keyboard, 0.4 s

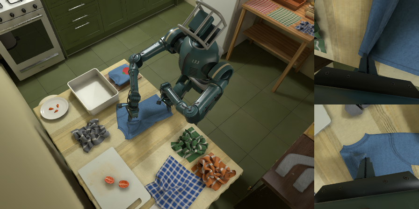R -180 1354 825, -23 95 -20, -41 10 91, 2. L 97 1382 927, 16 96 -23, -53 28 80, 3. Base. Camera 2180, 1 82 58, 100 -1 0

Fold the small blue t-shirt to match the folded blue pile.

R> a11 f22 w17 L> a3 f8 w5
